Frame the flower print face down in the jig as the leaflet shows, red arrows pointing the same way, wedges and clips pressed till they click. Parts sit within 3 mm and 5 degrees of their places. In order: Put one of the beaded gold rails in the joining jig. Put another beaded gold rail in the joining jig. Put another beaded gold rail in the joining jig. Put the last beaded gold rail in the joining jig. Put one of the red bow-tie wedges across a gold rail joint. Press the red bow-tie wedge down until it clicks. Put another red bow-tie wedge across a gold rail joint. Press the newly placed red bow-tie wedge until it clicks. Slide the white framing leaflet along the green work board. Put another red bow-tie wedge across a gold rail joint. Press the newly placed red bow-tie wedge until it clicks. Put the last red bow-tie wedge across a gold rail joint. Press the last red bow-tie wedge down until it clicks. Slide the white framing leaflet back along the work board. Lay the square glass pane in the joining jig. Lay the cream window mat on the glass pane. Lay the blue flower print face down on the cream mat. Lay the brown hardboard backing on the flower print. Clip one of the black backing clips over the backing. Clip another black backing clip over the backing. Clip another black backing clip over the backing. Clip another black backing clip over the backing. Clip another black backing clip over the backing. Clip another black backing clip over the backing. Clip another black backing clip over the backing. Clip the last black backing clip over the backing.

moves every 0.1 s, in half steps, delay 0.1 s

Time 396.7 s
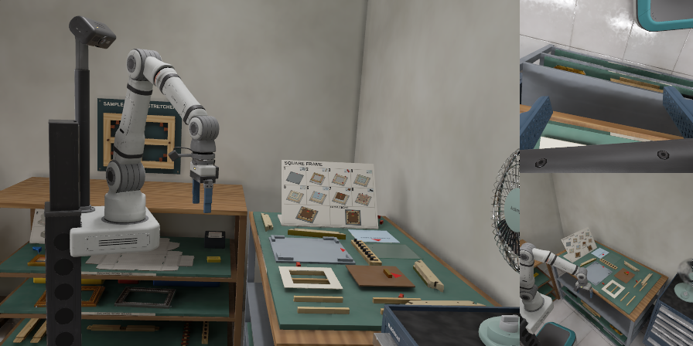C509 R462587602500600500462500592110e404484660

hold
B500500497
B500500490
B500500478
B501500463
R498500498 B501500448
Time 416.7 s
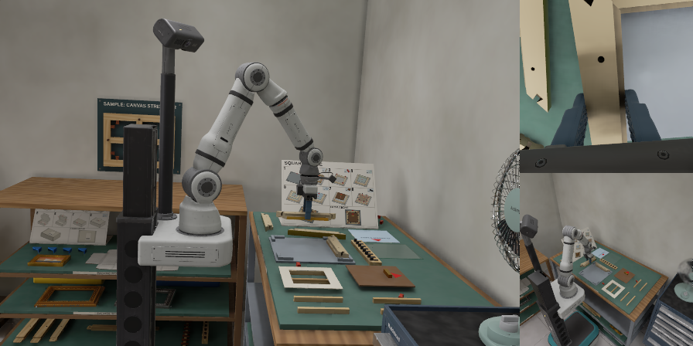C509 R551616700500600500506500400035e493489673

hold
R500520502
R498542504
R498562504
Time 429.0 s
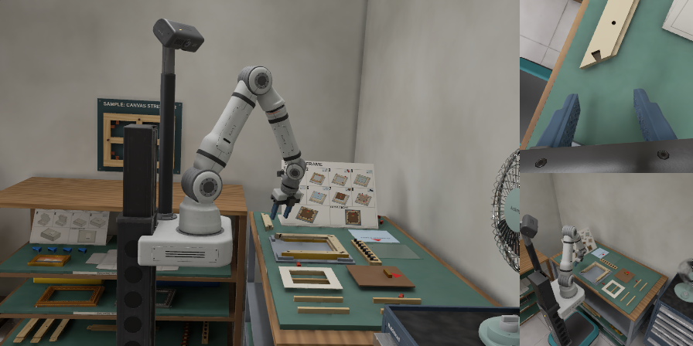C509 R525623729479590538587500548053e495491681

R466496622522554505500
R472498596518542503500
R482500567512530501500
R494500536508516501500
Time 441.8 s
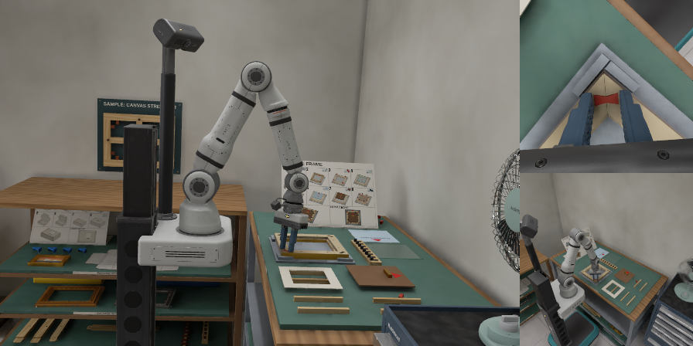C509 R531632649492599491425499566021e497489655

R491488489
hold
R500506500
R500512500
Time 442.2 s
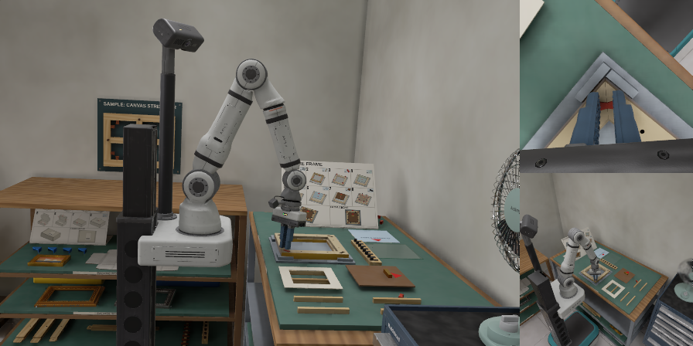C509 R529630647492599491425500566012e493487654

R500514500
R500512500
R500508500
hold
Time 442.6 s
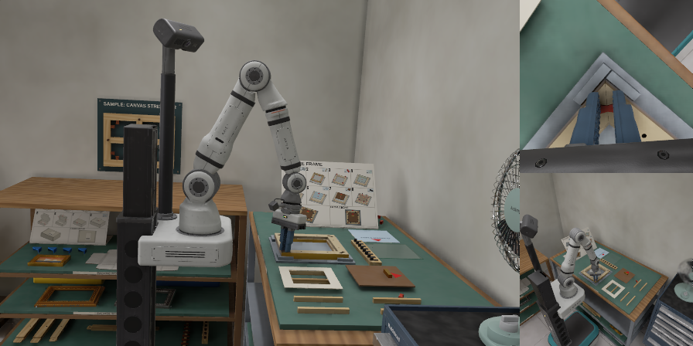C509 R529632647492599491425500566012e496489654

hold
R500512500
R500520500
R500526500
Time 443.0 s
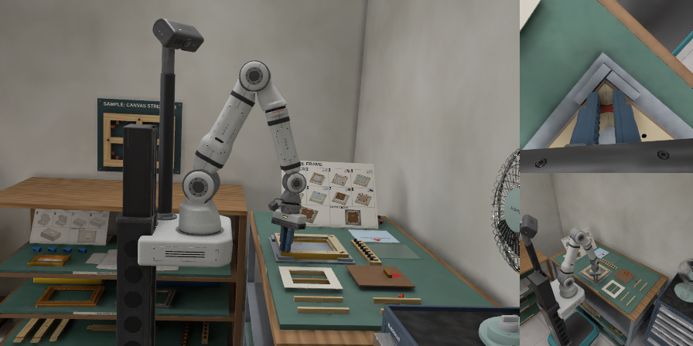C509 R529632647493599491425500566012e496489654

R500532500
hold
hold
R500512502
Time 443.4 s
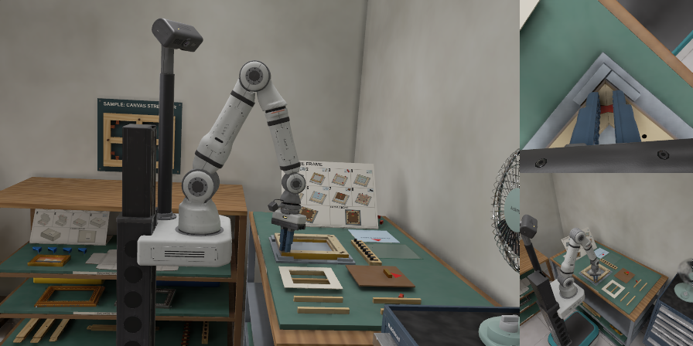C509 R529632647493599492425500566012e497489654

R502490498500500504514
R519468483500498502500
R540452462502496498500
R566466438502492498500
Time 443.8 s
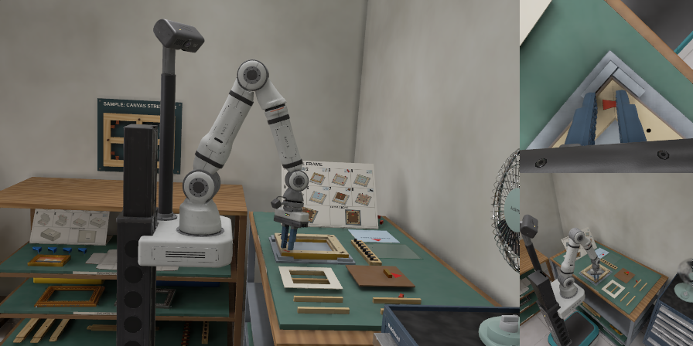C509 R532628645492599492424499565023e494488654

R587490421502490498500
R598504412502488498500
R598504410502488496500
R596502412502488496500
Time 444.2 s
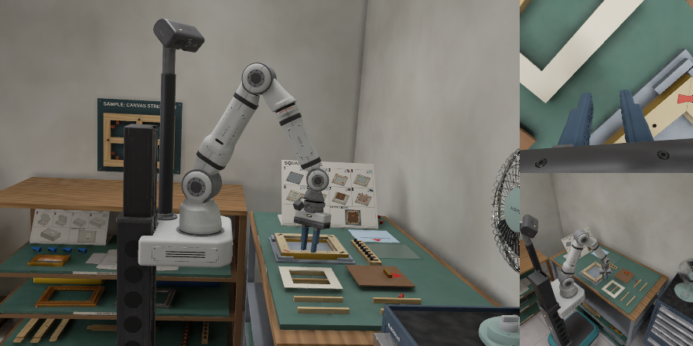C509 R549626629494600494419499559026e499491647

R596504412502488496500
R598506412502488496500
R598504412502486496500
R598504412502486496500
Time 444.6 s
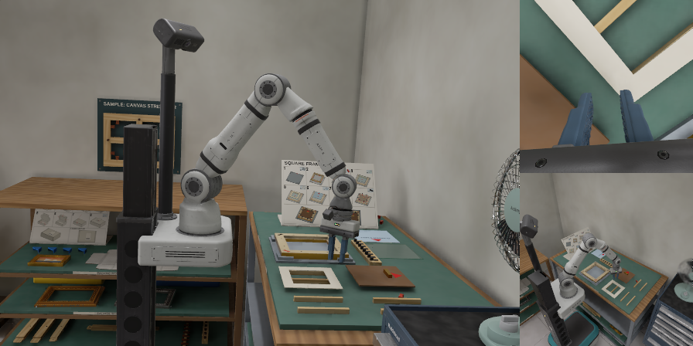C509 R569627611497600496415499552026e510499637

R598504412502488496500
R596504412502488498500
R596504412502488498500
R596504414502488496500
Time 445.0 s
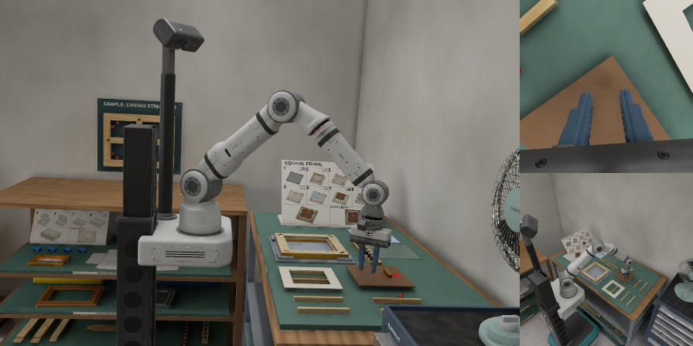C509 R589627592498600498410499544026e521511626

R589504420504490496500
R570504436502492498500
R549502455500494498500
R525500478500496498500
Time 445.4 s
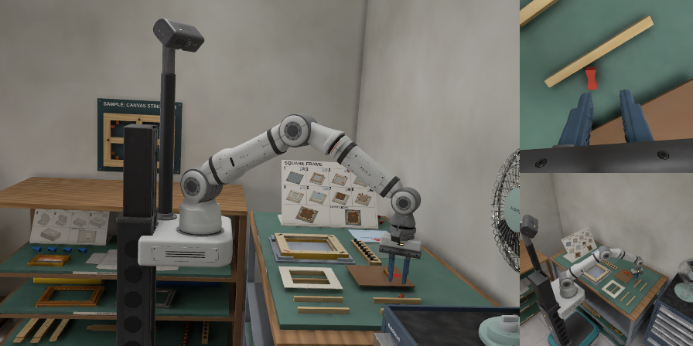C509 R606628578499600500407499537026e531528617

R508498493
hold
hold
hold
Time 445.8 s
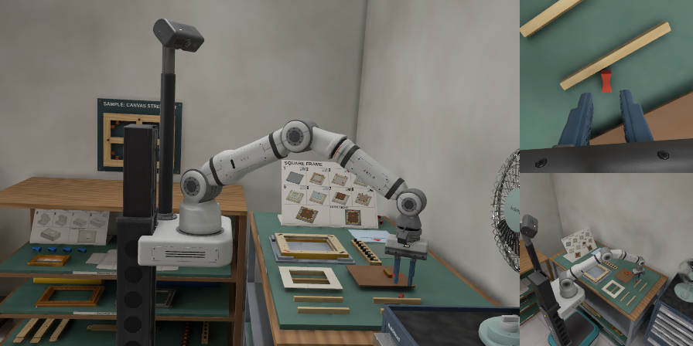C509 R608628576500600500407500536026e533532615

R502512502500504500500
R502524502500506498500
R502534504498506498500
R500536502498506500500
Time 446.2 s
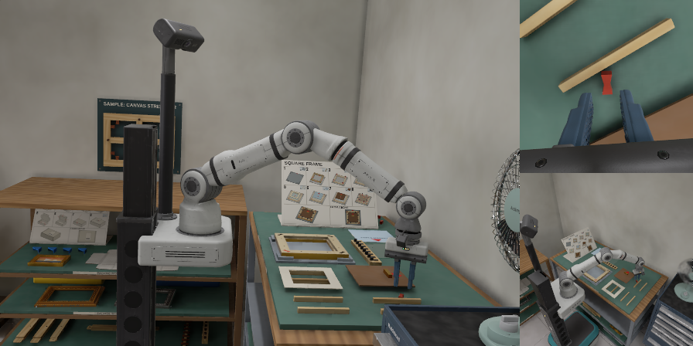C509 R608631576501600500408500539026e533533615

R500534502
R500528500500502500474
R500516500
hold
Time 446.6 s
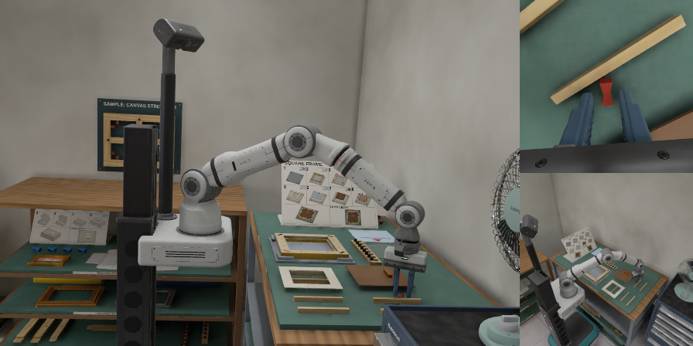C509 R608638576500600500409501541020e535535615

hold
hold
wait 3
R498476500
R498454506
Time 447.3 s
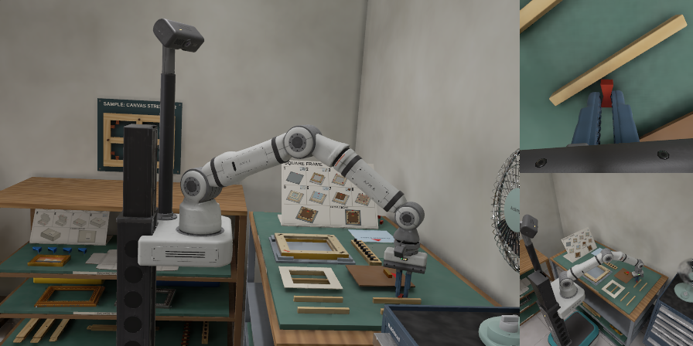C509 R608638576501600500409501541010e535536615

R488438533500504498500
R478440565500508500500
R466458596500510500500
R459482616500512500500
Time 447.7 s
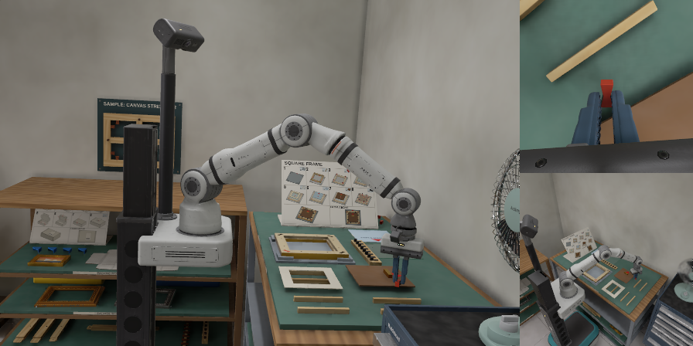C509 R606628583501600499410501543010e531526619

R456498625500514500500
R454500627502514502500
R454500625502514502500
R454500623502514500500
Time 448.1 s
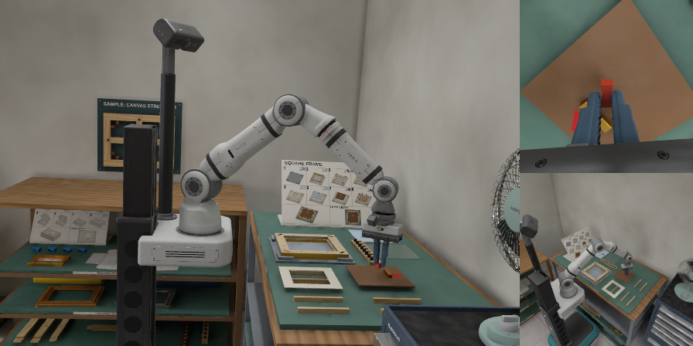C509 R597626608501600499414501552010e525512632

R456498625502512500500
R456498625502512500500
R456498621500514500500
R459500614500514502500
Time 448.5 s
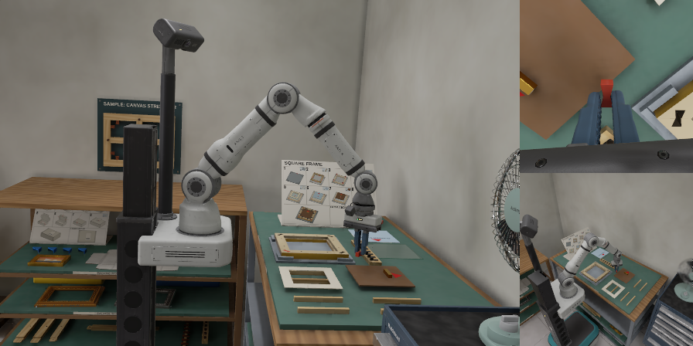C509 R588626633501600499420501559010e519504645

R466500590502510502500
R478500563502506500500
R490498531
R495500512
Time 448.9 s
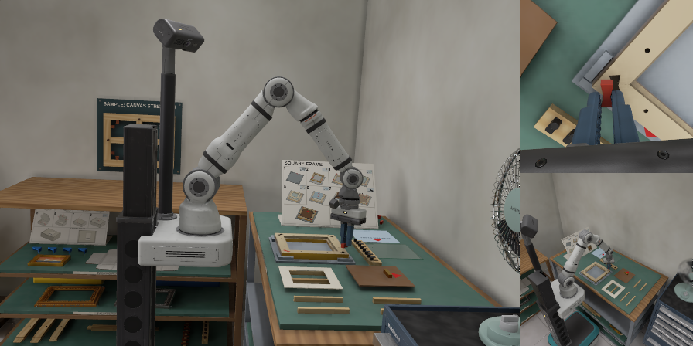C509 R581626652501600499424501565010e515500655

hold
hold
R500504498502496500500
R498512498502490498500
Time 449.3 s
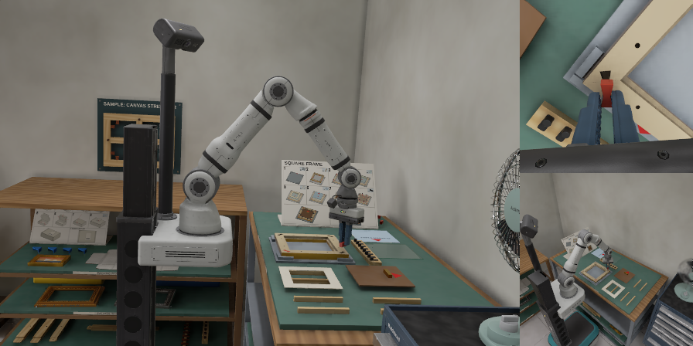C509 R580626654501600500425501566010e515500655

R498516496502488498500
R498516498502488498500
R498516498500492498500
R500516498500496498500
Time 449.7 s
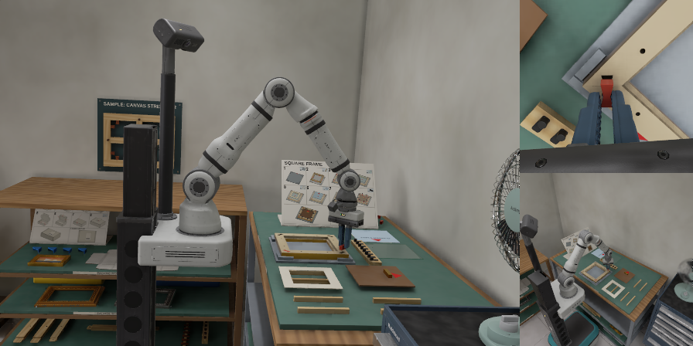C509 R580628654502600501420500560010e516501655

R500514500
R500512500
R500510500
hold
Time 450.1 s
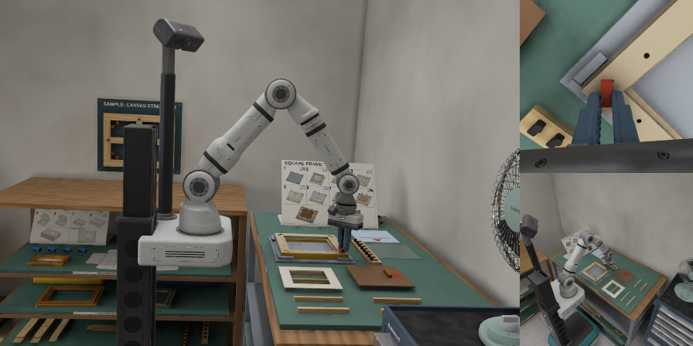C509 R580631653503600501419501558010e518502654

hold
R500506500
R500504500
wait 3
R502504502
hold
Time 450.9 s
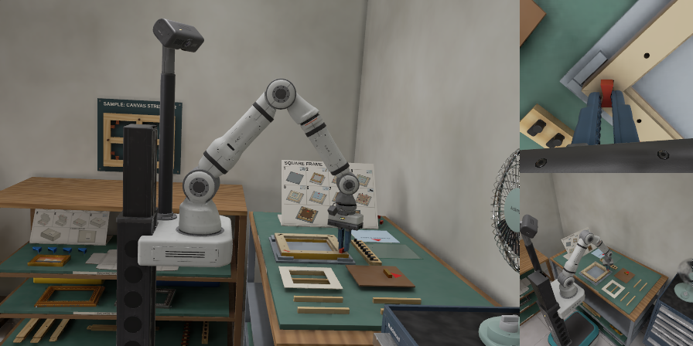C509 R580631653502600501419501558010e518502654

R500504502
R498502500
R496500500
hold
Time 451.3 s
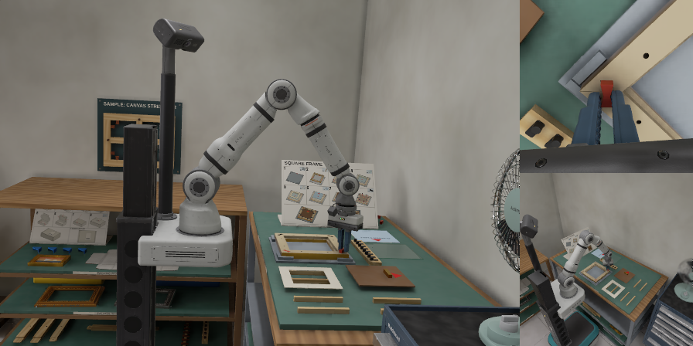C509 R580631654502600501419501558010e518502655

R498500498
R500498496
R502498496
hold
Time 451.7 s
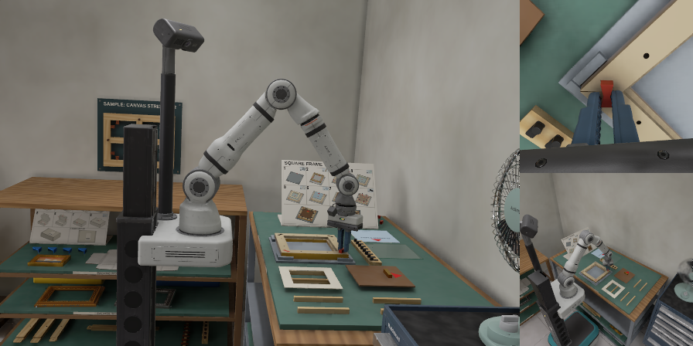C509 R580631653502600502419501558010e518502654

R504500500
hold
R502500502
hold
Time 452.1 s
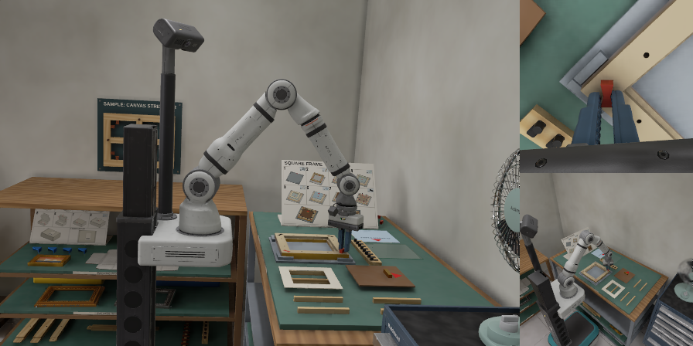C509 R580631653502600502419501559010e518502654

R498500500
hold
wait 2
R500502500
R500504500
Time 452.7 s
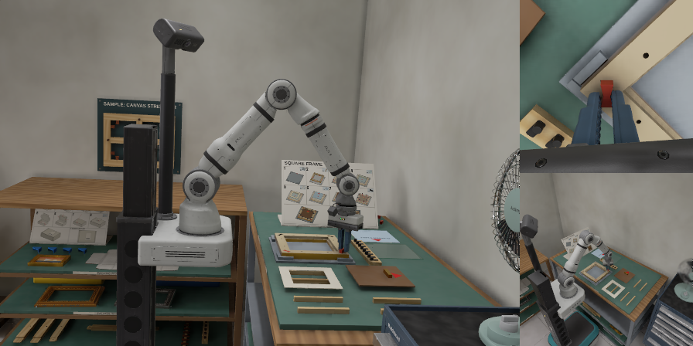C509 R580631653502600501419501558010e518502654

hold
hold
R498500500
hold
R500500500500500500510
